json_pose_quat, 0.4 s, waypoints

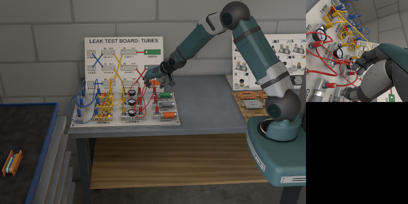R 454 -495 961, -13 -45 -88, 94 -34 4, 40, tips 15 20 124, 24 74 125, 6 74 125. Base. Camera 568 1035 1797, -6 -85 -52, -100 6 0
{"arm": {"position": [0.454, -0.495, 0.961], "rotation": [0.153, 0.796, 0.555, -0.187], "gripper": 0.040, "thumb": [0.015, 0.020, 0.124], "index": [0.024, 0.074, 0.125], "middle": [0.006, 0.074, 0.125]}, "base": [0.000, 0.000, 0.000]}

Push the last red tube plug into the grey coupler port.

{"arm": {"position": [0.416, -0.429, 1.027], "rotation": [0.144, 0.805, 0.543, -0.190], "middle": [0.007, 0.075, 0.125]}, "base": [0.001, 0.000, 0.000]}
